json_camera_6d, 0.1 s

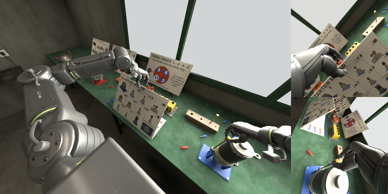R 362 175 416, 0 71 70, -28 -67 69, 3, tips 13 29 105, 13 52 106, 6 36 62, -8 33 55, -18 33 50. L -18 -74 567, 0 71 70, -76 45 -46, 33, tips 12 -16 105, 20 -62 105, 5 -63 106, -8 -34 55, -18 -33 50. Base. Camera 664, 0 -71 -70
{"right": {"position": [0.362, 0.175, 0.416], "rotation": [-0.961, 0.197, -0.195, -0.277, -0.674, 0.685], "gripper": 0.003, "thumb": [0.013, 0.029, 0.105], "index": [0.013, 0.052, 0.106], "middle": [0.006, 0.036, 0.062], "ring": [-0.008, 0.033, 0.055], "little": [-0.018, 0.033, 0.050]}, "left": {"position": [-0.018, -0.074, 0.567], "rotation": [0.647, 0.534, -0.544, -0.763, 0.455, -0.459], "gripper": 0.033, "thumb": [0.012, -0.016, 0.105], "index": [0.020, -0.062, 0.105], "middle": [0.005, -0.063, 0.106], "ring": [-0.008, -0.034, 0.055], "little": [-0.018, -0.033, 0.050]}, "base": [0.000, 0.000, 0.000]}

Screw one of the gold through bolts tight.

{"right": {"position": [0.361, 0.176, 0.416], "rotation": [-0.996, 0.064, -0.061, -0.089, -0.697, 0.711], "gripper": 0.000, "thumb": [0.014, 0.037, 0.102], "index": [0.015, 0.043, 0.102], "middle": [0.006, 0.036, 0.059], "ring": [-0.008, 0.033, 0.052], "little": [-0.017, 0.033, 0.048]}, "left": {"position": [-0.018, -0.074, 0.567], "rotation": [0.647, 0.534, -0.544, -0.763, 0.455, -0.459], "gripper": 0.034, "thumb": [0.012, -0.016, 0.105], "index": [0.020, -0.062, 0.105], "middle": [0.005, -0.063, 0.106], "ring": [-0.008, -0.034, 0.055], "little": [-0.018, -0.033, 0.050]}, "base": [0.000, 0.000, 0.000]}
